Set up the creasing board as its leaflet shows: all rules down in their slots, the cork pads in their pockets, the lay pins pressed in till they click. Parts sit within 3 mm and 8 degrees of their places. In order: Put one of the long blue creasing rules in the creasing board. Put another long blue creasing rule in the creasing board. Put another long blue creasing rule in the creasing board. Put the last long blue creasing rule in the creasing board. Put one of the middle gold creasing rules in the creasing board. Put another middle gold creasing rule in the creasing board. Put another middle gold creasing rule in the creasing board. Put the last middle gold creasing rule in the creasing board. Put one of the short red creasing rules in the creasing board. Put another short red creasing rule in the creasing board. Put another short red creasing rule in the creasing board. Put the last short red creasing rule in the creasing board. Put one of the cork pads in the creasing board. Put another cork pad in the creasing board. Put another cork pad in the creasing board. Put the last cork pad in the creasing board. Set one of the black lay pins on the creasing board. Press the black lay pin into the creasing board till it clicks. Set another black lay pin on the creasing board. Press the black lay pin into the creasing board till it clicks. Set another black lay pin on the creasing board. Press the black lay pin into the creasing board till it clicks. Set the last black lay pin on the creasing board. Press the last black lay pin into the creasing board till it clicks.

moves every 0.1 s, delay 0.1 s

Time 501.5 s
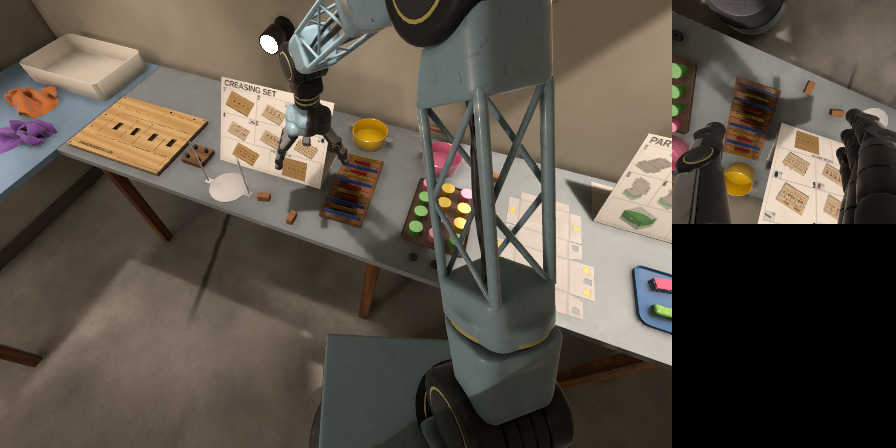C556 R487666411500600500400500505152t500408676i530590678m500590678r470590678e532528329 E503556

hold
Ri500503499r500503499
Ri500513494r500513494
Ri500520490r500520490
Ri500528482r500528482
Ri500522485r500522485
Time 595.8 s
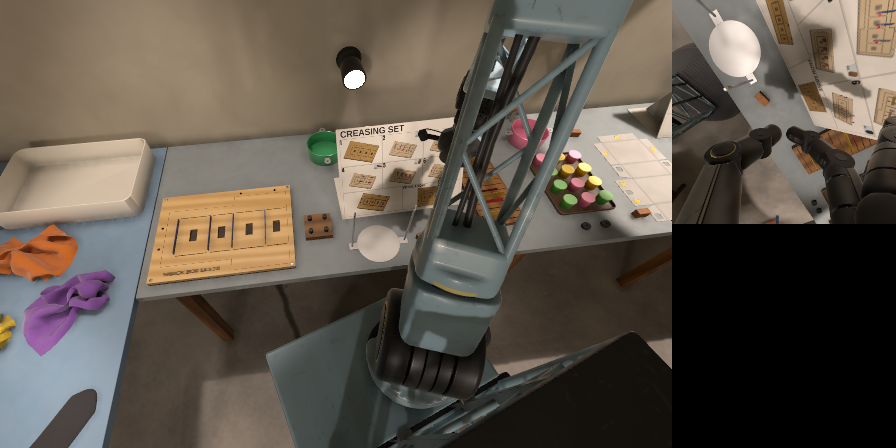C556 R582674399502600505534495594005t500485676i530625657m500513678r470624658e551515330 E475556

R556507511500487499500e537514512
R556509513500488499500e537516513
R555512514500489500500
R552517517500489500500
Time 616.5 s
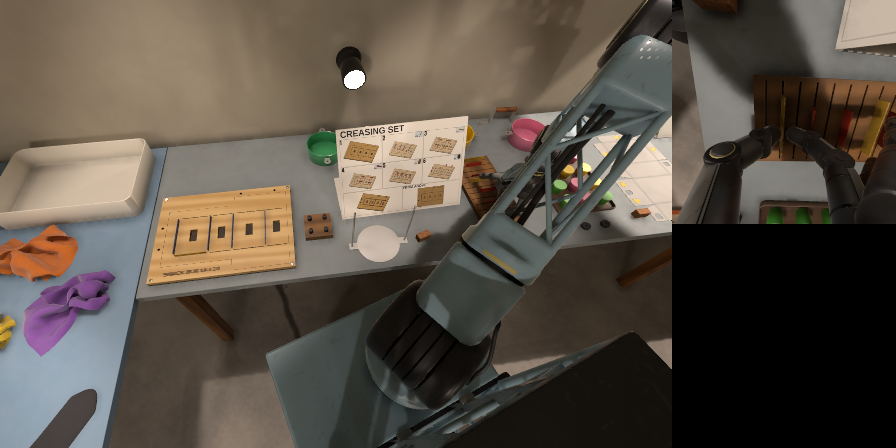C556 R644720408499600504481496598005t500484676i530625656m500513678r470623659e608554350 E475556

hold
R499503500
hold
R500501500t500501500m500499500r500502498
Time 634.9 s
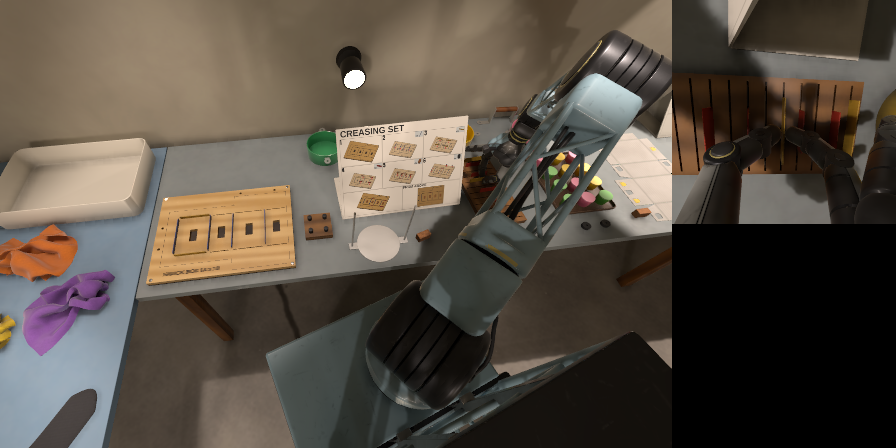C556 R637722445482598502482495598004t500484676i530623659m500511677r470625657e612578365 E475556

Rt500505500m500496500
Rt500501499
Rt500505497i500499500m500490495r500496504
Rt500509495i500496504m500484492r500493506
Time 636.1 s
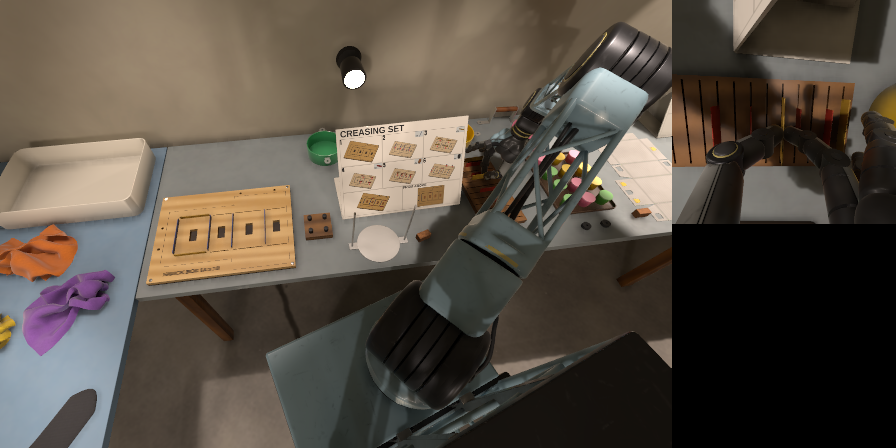C556 R637716445482598502482495598000t500487675i530606671m500508678r470607670e611574363 E475556

R500500500
hold
R500497499i500497501r500497501
R500488495
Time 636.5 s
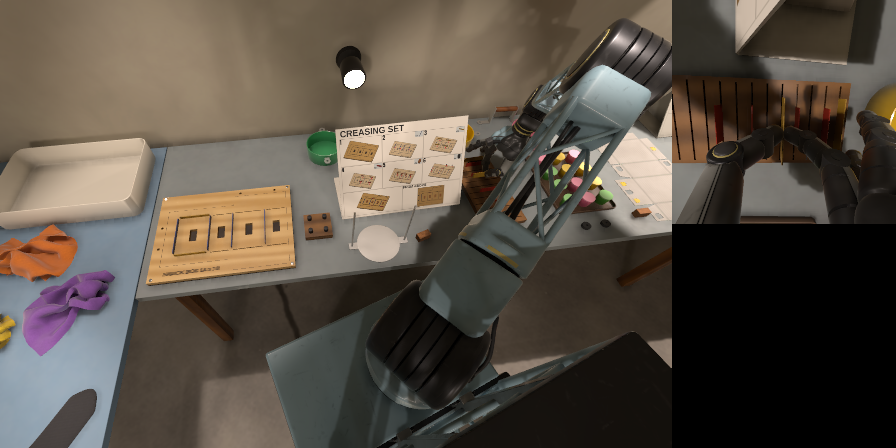C556 R637715445482598502482495598000t500487676i530602673m500508678r470601674e611573363 E475556

R501476490i500497501r500497501
R502463483
R503456477t500505498i500498501m500492496
R503453473r500499501
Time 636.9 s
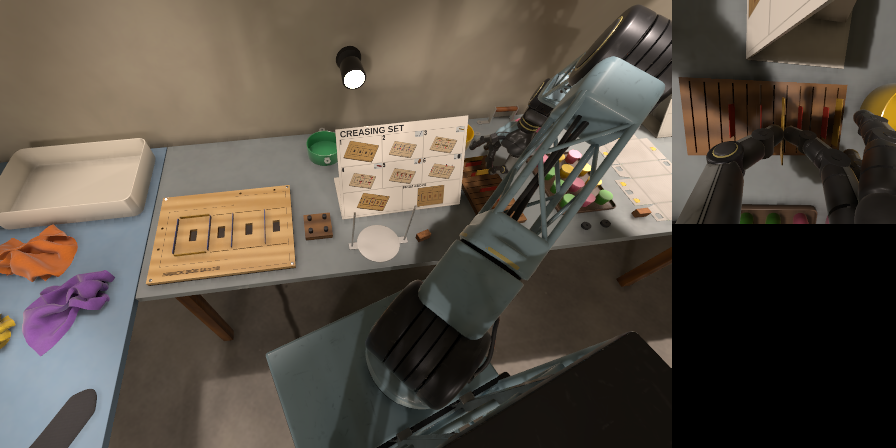C556 R638706441482598502482495598000t500487676i530598674m500508678r470598675e610566358 E475556

R503452469t500506498i500498501m500490496r500498501
R504453466t500507497i500498501m500489495
R503454465500500500500t500508497m500487494r500498501
R498455465t500509496i500498501m500485493e488462465
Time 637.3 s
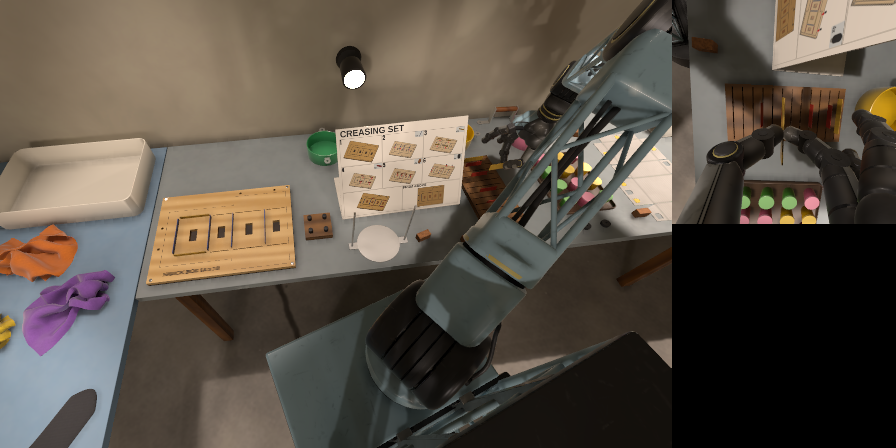C556 R639687429482598503482494598000t500488675i530597675m500508678r470596675e607549346 E475556

R490456465t500510496m500484492e484462466
R478461467499500500500r500499500e477463469
R467467470t500510496m500483492
R457474474499501500500r500499500
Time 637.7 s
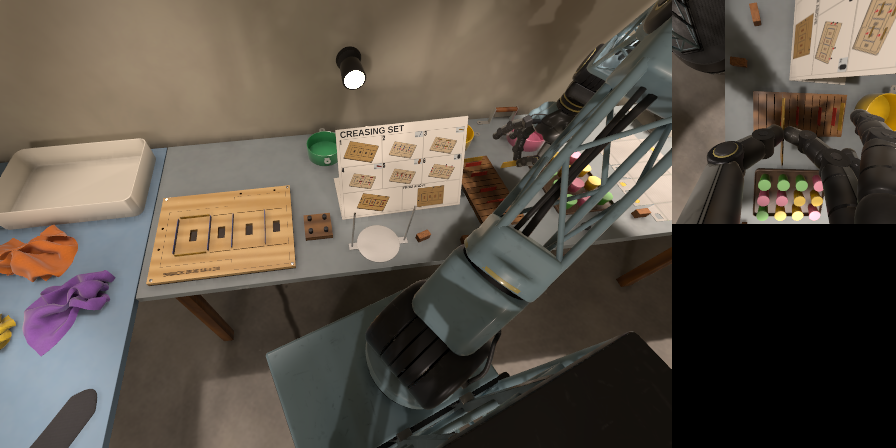C556 R635670415483598503482494598000t500488675i530595676m500508678r470595676e599533332 E475556

R451480478
R447486482
R445490485t500509496m500486493
R444493487500500500500t500510496m500484493
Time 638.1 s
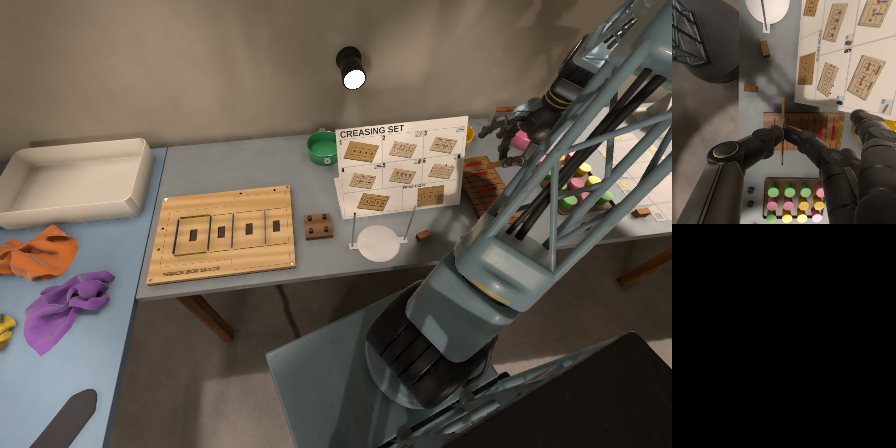C556 R617661405484599503483494598000t500488675i530595676m500508678r470594676e586521323 E475556

R443496489m500483492
R443498491t500509496m500485493
R443499492500500500500t500508497m500487494
R443499492t500509496m500485493
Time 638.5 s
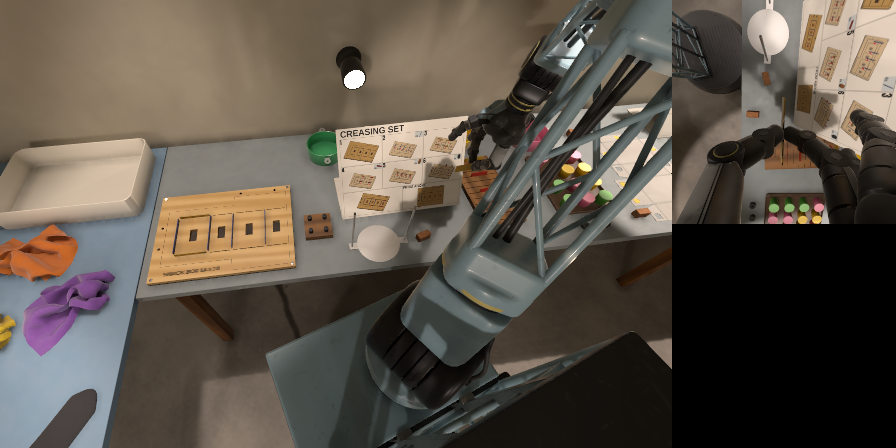C556 R594659401484599504483493598000t500488675i530595676m500508678r470594676e573514317 E475556

R442499492t500506498i500499500m500490496
R442500492t500505498m500492496e479492491
R443501493500500500500t500506498m500490496e481493491
R444501492t500505498m500492496
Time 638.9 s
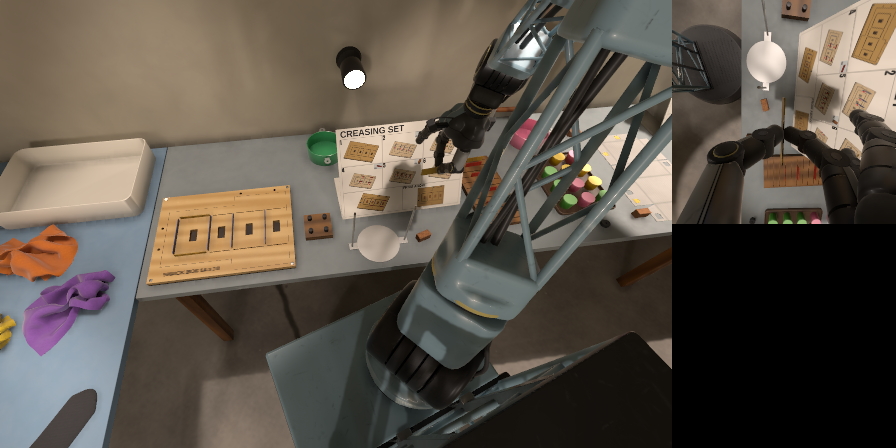C556 R570659397485599504484493598000t500488676i530594676m500508678r470594676e562510313 E475556

R443502492501501500500t500506497i500501500m500490495
R443504492t500505498m500491496
R444506491t500506498m500490496
R445507491t500505498i500499500m500491496
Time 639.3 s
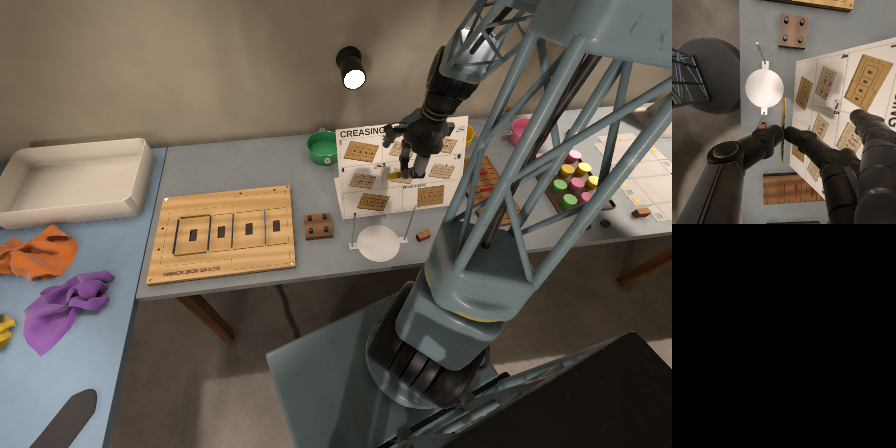C556 R547660394486599505485493599000t500488675i530595676m500508678r470594676e554507311 E475556

R444508492t500506498m500490496
R444510491t500507497m500488495
R444513492501501500500t500508497i500501500m500486494
R445515491t500509496m500484493
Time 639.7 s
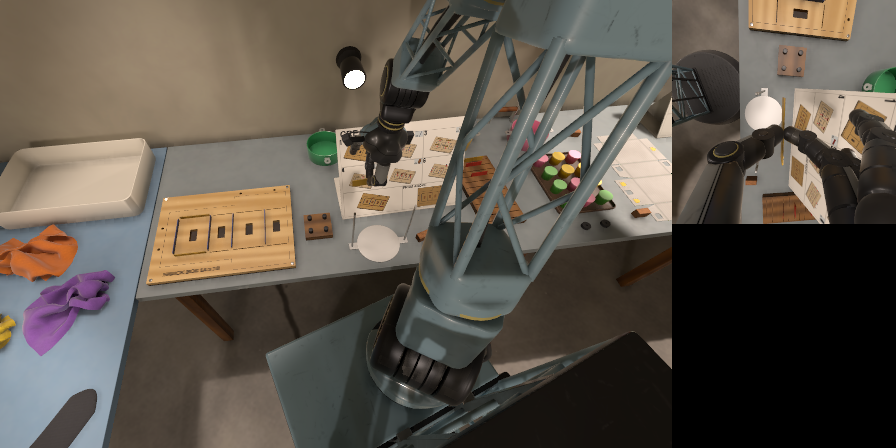C556 R524664390486599505485493599000t500488676i530594676m500508678r470594676e547507313 E475556

R446516491t500511495m500483492
R449517491
R452517492e487507521
R454518492e485508522
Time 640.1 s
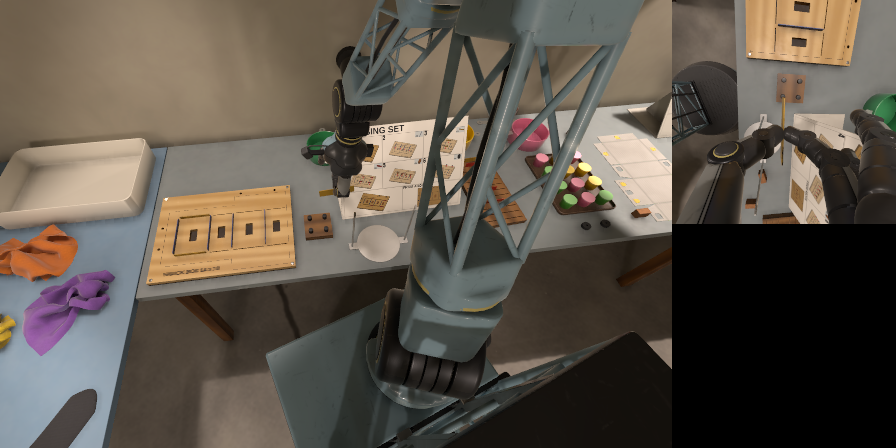C556 R502670387487599506486492599000t500488675i530595676m500508678r470594676e540509319 E475556

R457519492e483509523
R456521492501500500500e482511525
R454523492e481514529
R451525491501501500500e476517531
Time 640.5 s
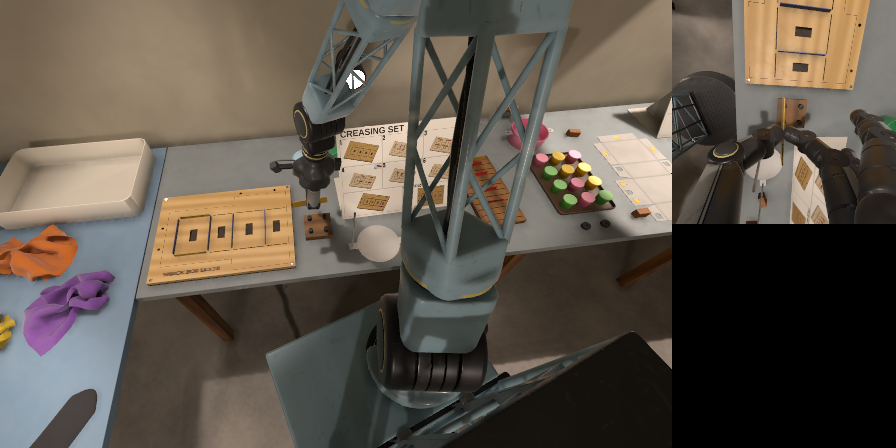C556 R484678383487599506486492599000t500488675i530595676m500508678r470594676e532513329 E475556

R450527491e471519530
R450527490e467521528
R451527491e465522526
R452527490e464523524
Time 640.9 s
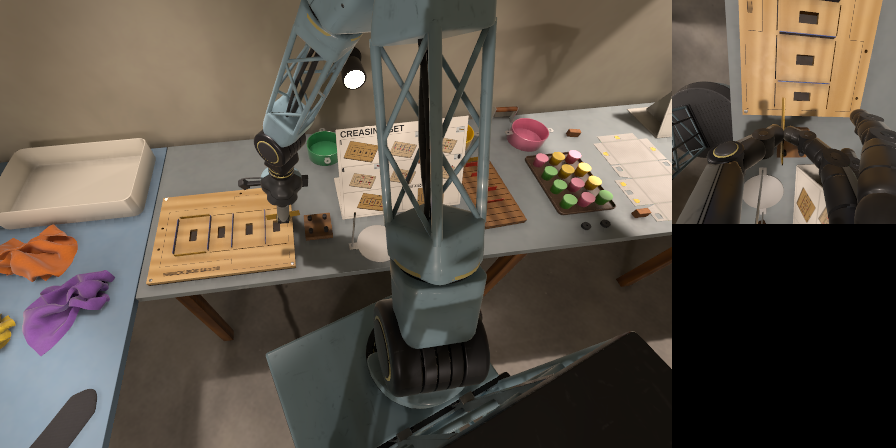C556 R463689380488599507486492599000t500488675i530595676m500508678r470594676e521521342 E475556

R454528491e462524520
R457529491e457523514
R462531493501501500500e452523508
R468532494e452522504
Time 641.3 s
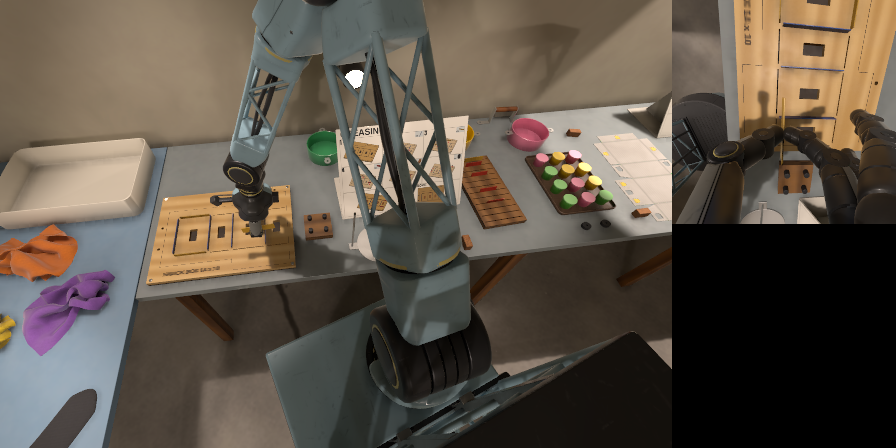C556 R444701376488599507486492599000t500488675i530595676m500508678r470594676e505531351 E475556

R479529496e460519501
R488523498e471514499
R495515499e481509498
R498509499e489505498
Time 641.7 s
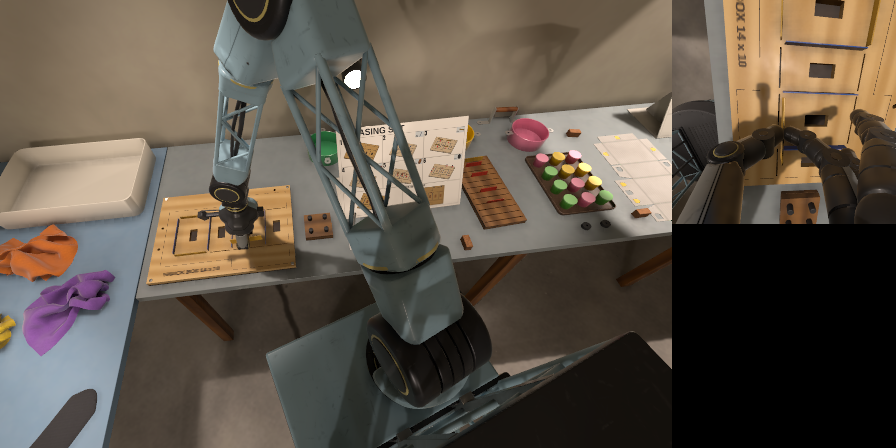C556 R435713374488599507487491599000t500488675i530595676m500508678r470594676e489540353 E475556

R500504500t500509496m500485493e494502498
R501503500t500506498i500499500m500490496e496501499
Rt500504499i500500499m500493497r500501500e497500500
Ri500501499r500502499
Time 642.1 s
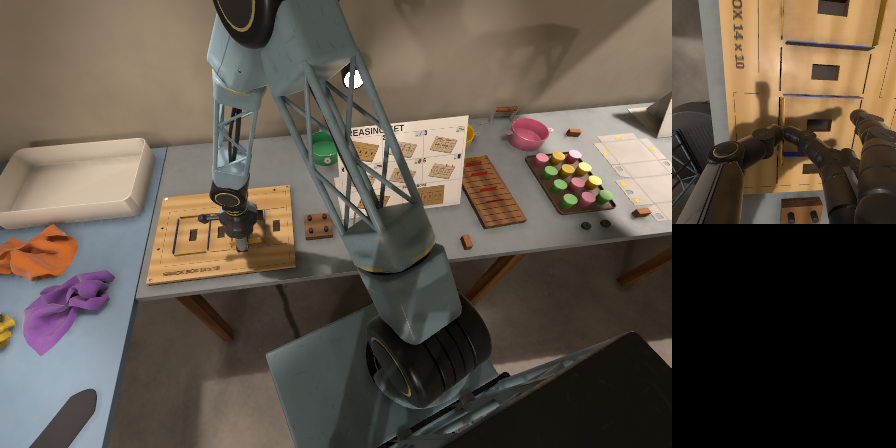C556 R434716374488599508487491599000t500488675i530595676m500508678r470594676e486541352 E475556

R501500501i500503499r500502499
Rt500505498r500502499
hold
hold
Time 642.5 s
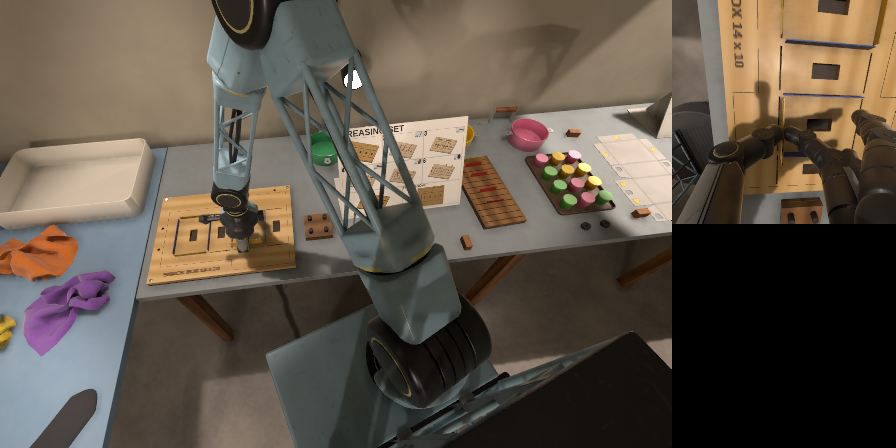C556 R434717374488599508487491599000t500488676i530597675m500508678r470596675e486542353 E475556

R502504498502500500500
R503507496503500501500
R502507496m500491496
R501505499m500492497
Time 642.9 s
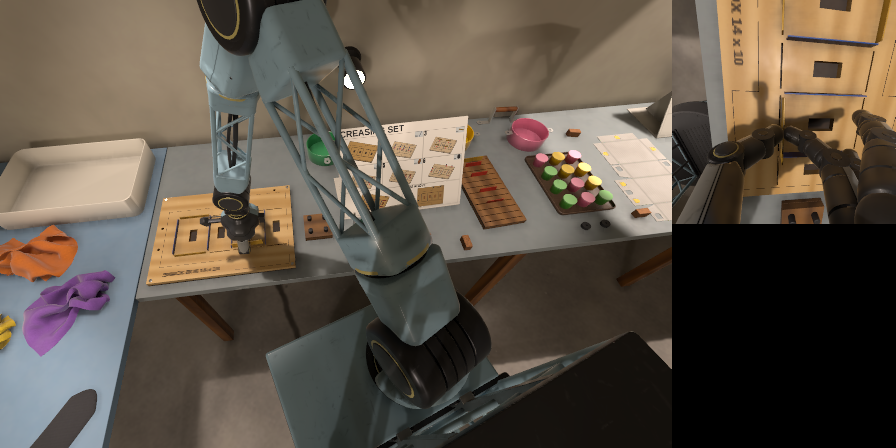C556 R435718373487599510487489599000t500488676i530597675m500508678r470597675e481542349 E475556

R502505501
R500504500
R498503499m500492496
R498503500
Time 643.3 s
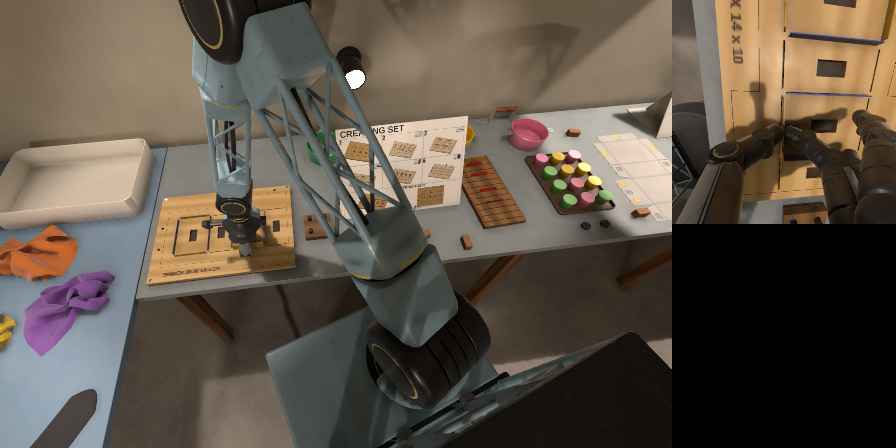C556 R435720373487599510487488598000t500488676i530597675m500509678r470597675e478543348 E475556

R499504500500500501500
R501505500500500503500
hold
hold
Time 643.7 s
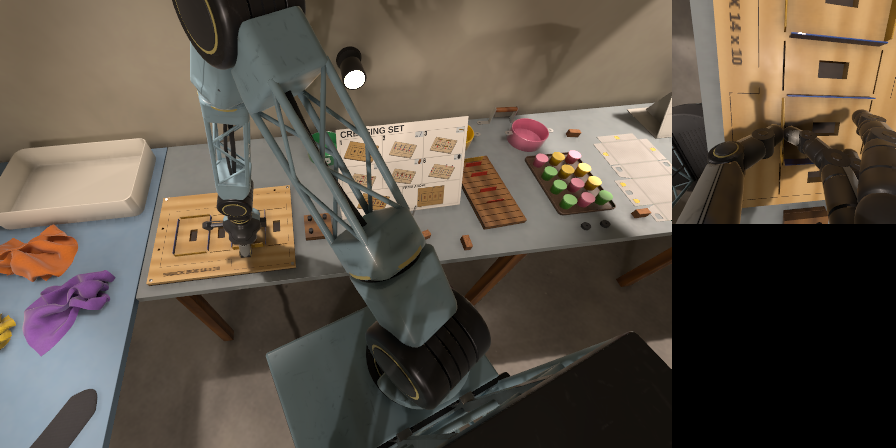C556 R435722373485598510487488598000t500488676i530597675m500508678r470597675e476544347 E475556

hold
hold
Rt500502499m500496498
Rt500499500m500499500
Rm500501500
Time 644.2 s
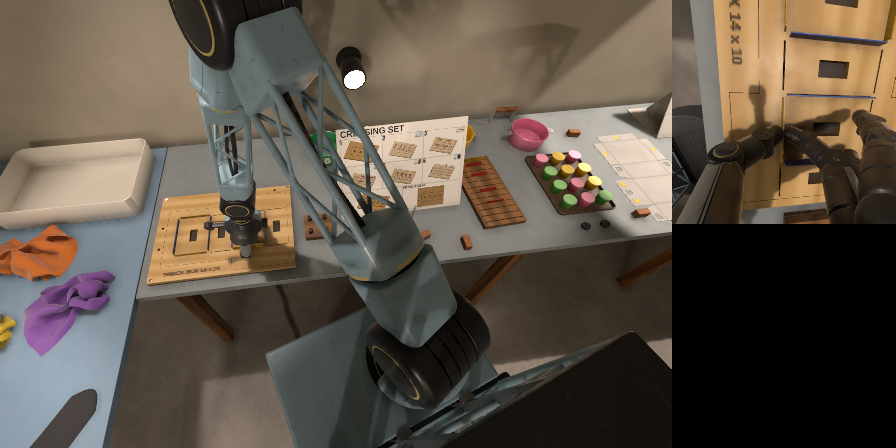C556 R435722373485598510488488598000t500488676i530597675m500509678r470597675e475544347 E475556

Rt500499500
Rt500499500m500501500
Rt500498500
Rt500494500i500502499m500505499r500502499
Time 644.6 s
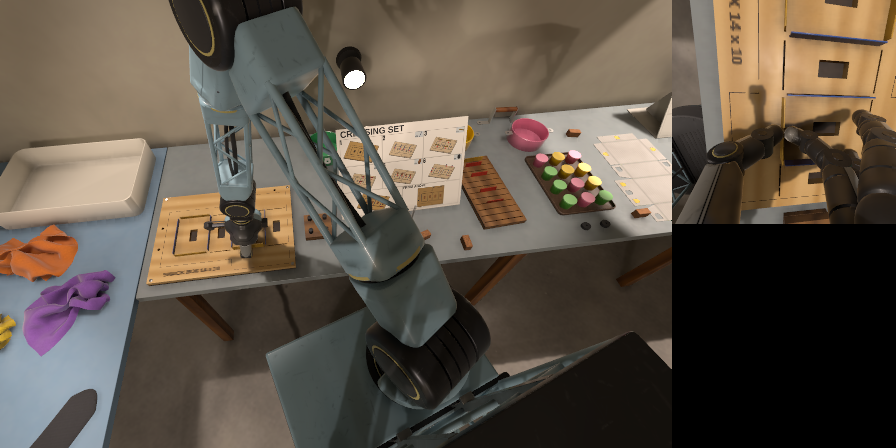C556 R435722373485598510488488598000t500487676i530597675m500511678r470597675e475544347 E475556

Rt500492500i500514492m500506499r500514492
Rt500491500i500517490m500506500r500520488
Rt500492500i500516490r500520488
R500497500i500514490r500515489
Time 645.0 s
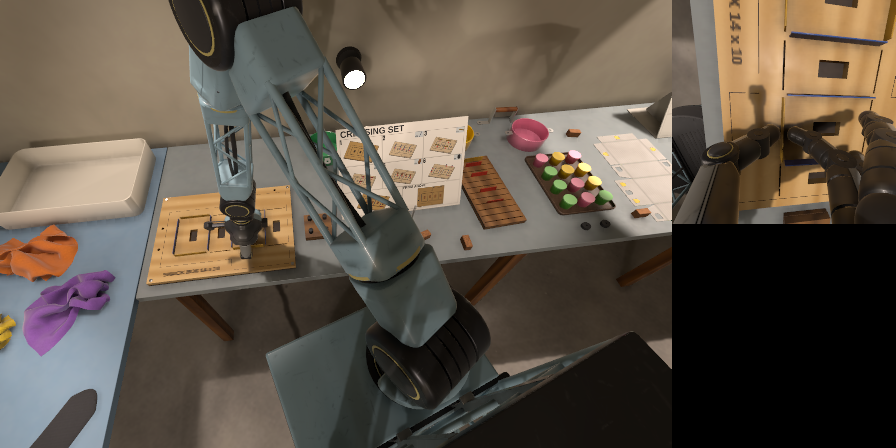C556 R435722373485598510488488598011t500481675i530607670m500515678r470608669e475544347 E475556

R500492500t500496501i500512491r500509493
R503484500t500502501i500509492m500497500r500505496
R507476500500501500500t500504500
R515468499500504500500t500505500i500502498
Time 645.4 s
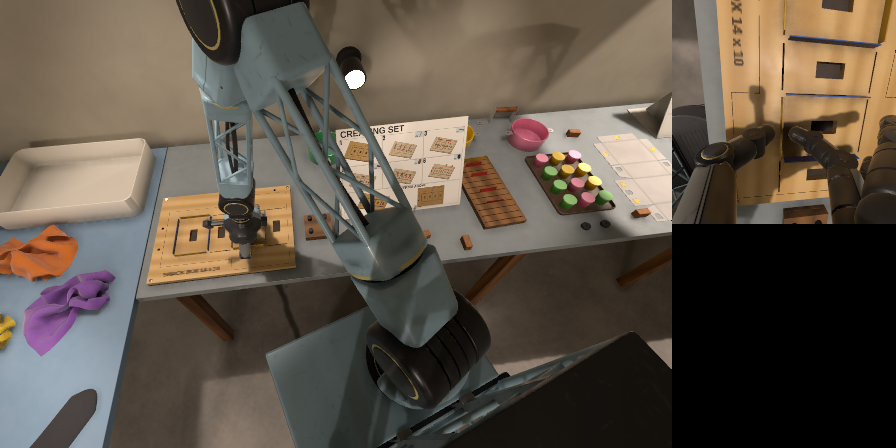C556 R435719373485598510488488598017t500476676i530623659m500517678r470621660e479541347 E475556

R523461499499509500500t500505500
R533459498499512500500t500501500e548468488
R540461499499514499500t500503499i500498502m500493498r500498501e548469483
R546465498499515499500t500501500i500500501m500499500r500500499e546472480
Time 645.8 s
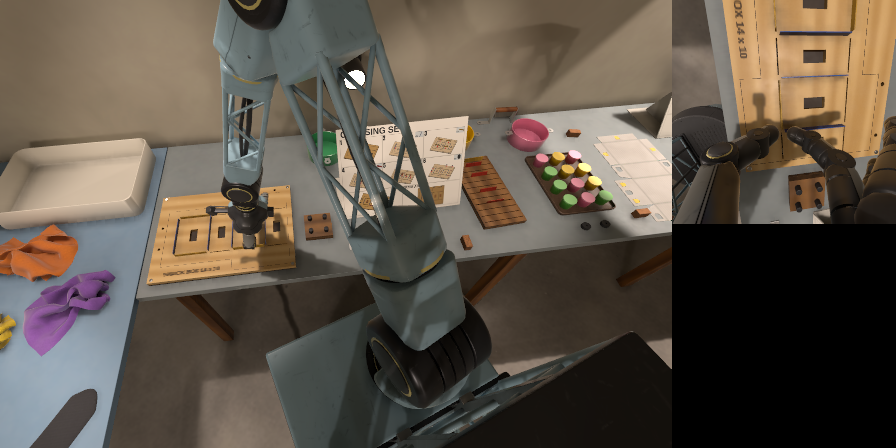C556 R444704373485598512498488599009t500482676i530625656m500514678r470625657e494530343 E475556

R548469497499516499500t500502499m500498499r500500499e544474478
R551471498499516499500t500505499i500496503m500495498r500498502
R551472498499517499500t500502501i500499500m500502501r500501500
R551473499499517499500t500501501i500502498m500503501
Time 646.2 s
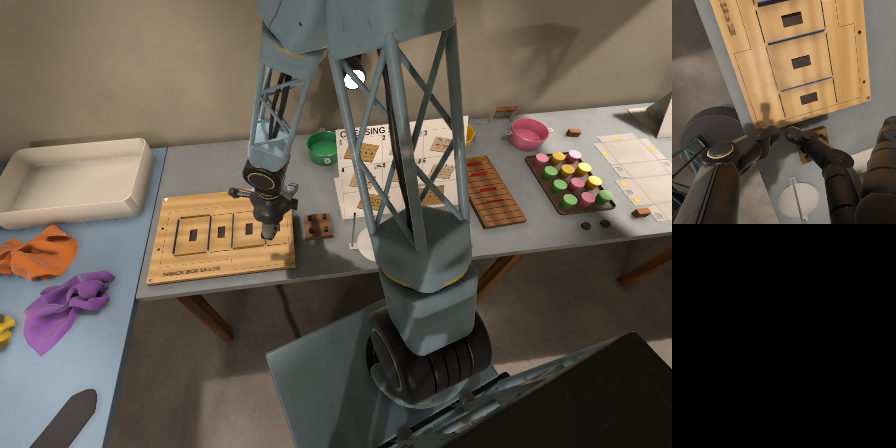C556 R463690372489598514520488597004t500483675i530623658m500510677r470623657e512518333 E475556

R550474498499517498500i500503497
R550474499498517498500
R551474499498518499500i500503497
R553475500499519499500i500503497
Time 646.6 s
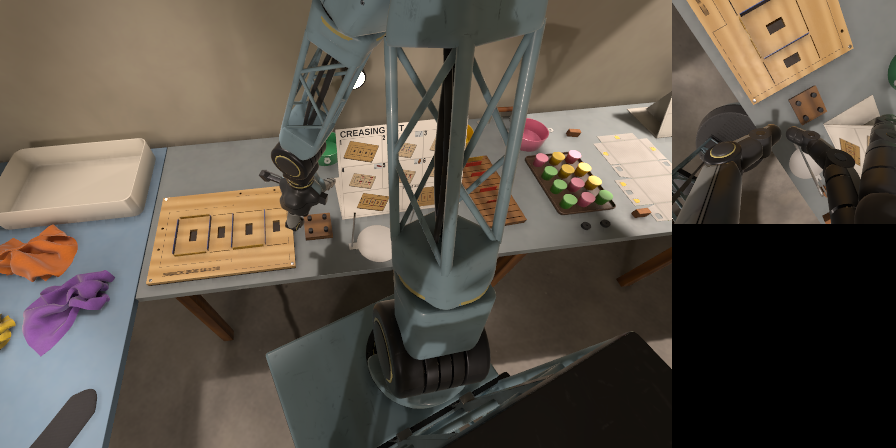C556 R484679371494599515543489590005t500484676i530619662m500513678r470625657e526510319 E475556

R554478500499519499500i500503497
R553479501498519499500
R555481502498519499500
R556483503499519499500
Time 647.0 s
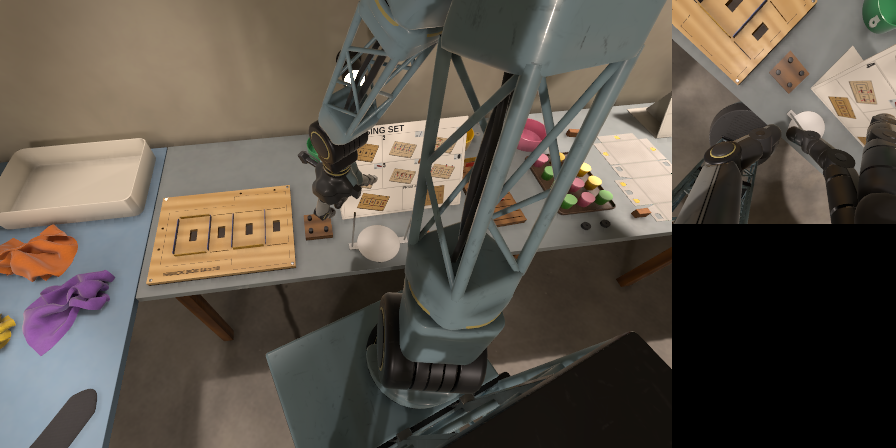C556 R506670371498599515565490575006t500484676i530616664m500513678r470624657e535504304 E475556

R556485503499519499500i500506495
R555486504499520499500
R556488505499520499500
R556490506499520499500i500505496
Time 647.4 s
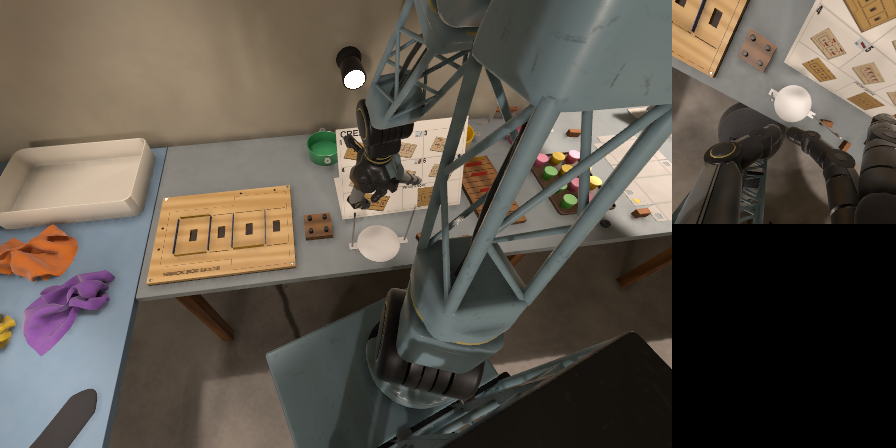C556 R528663372502599513583491555006t500484676i530617663m500513678r470624657e537503293 E475556

R556492507498519499500i500505496
R557494507498520499500i500505496
R557496508499520498500i500504496
R556498508499520498500
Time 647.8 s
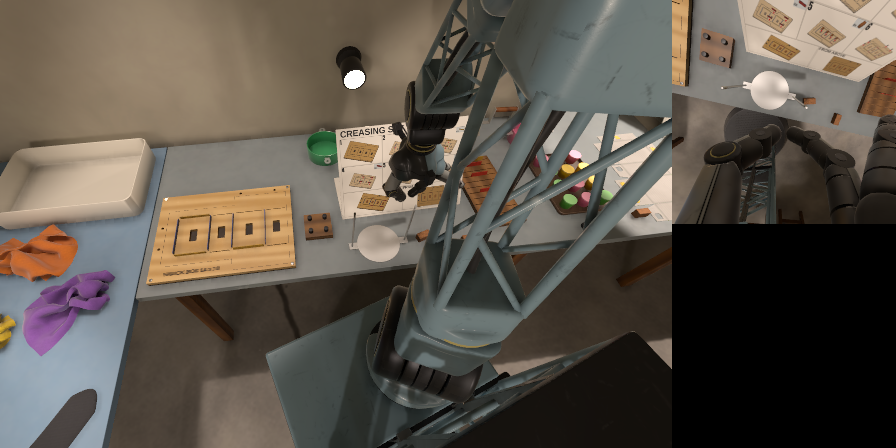C556 R551660375505599510595493530006t500484676i530622660m500513678r470624657e540503293 E475556

R556499509499519499500
R556500510499519500500e520504519
R556502512499520499500e523506522
R557504515499520499500
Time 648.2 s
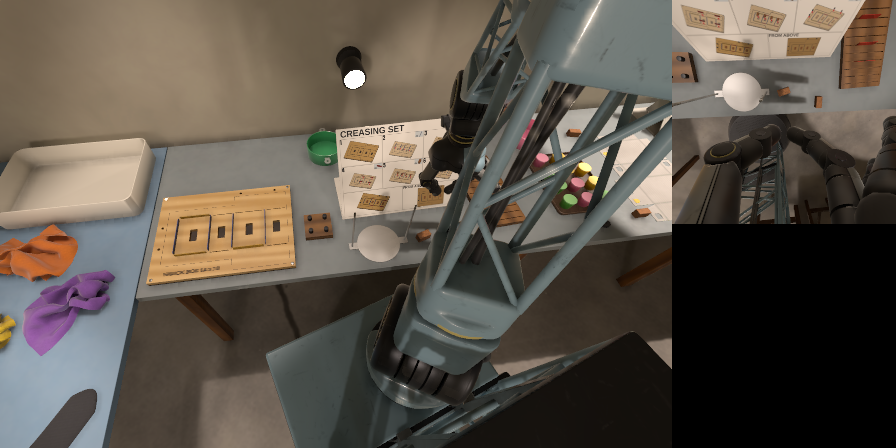C556 R573659378507600507600493503006t500484676i530624657m500513678r470624657e546504299 E475556

R555506519499520500500
R552508523499520500500
R550511526499520499500
R547514531500519499500
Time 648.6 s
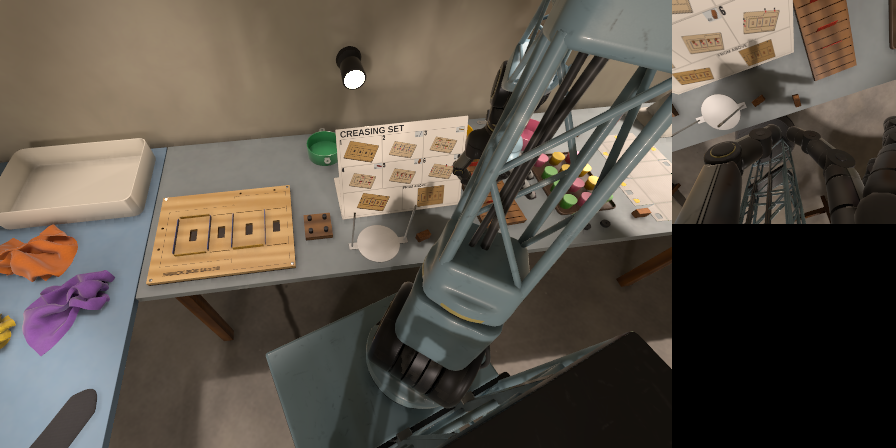C556 R596661385507600503597494475006t500484676i530624657m500513678r470624657e557508311 E475556

R543516536500519500500
R538519540500519500500e526525543
R533522543500519500500
R528524545500519500500
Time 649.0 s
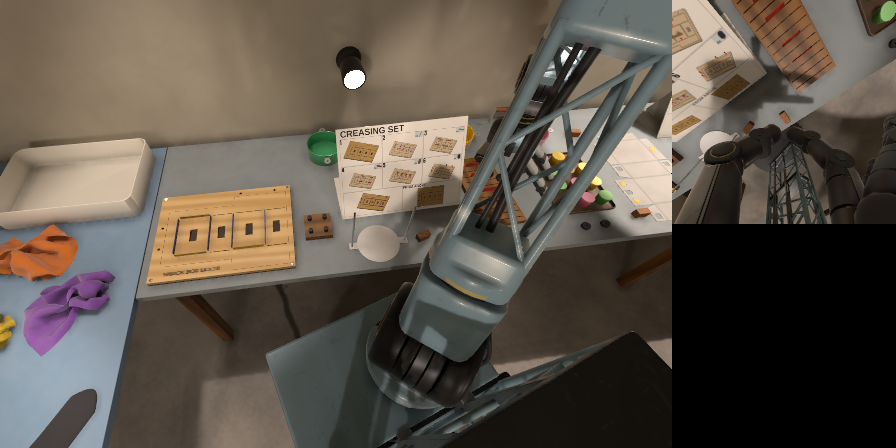C556 R614668399507600499586494449006t500484676i530624657m500513678r470624657e567517328 E475556

R522525548500518500500
R517526550500518500500
R512527551500517500500
R510527551501517500500e509538541
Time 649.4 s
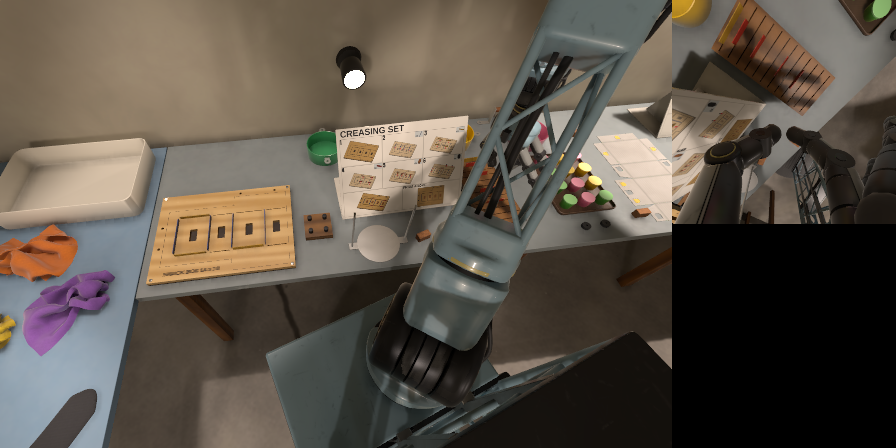C556 R623678418505600496569494428006t500484676i530624657m500513678r470624657e574531348 E475556

R508528551501517500500e508540539
R508528550501517500500e507542538
R508528551501516500500
R508529550501516500500
